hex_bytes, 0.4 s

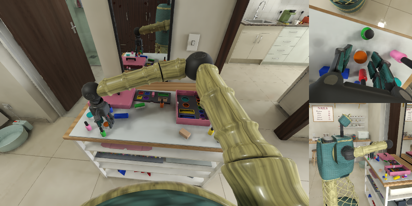R -285 574 450, 1 100 0, -99 1 11, 56. Base. Head -7 43. Camera 618, 0 68 73, 100 0 0

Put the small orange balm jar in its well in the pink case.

8037FF7E2800800800BF5800800800800800
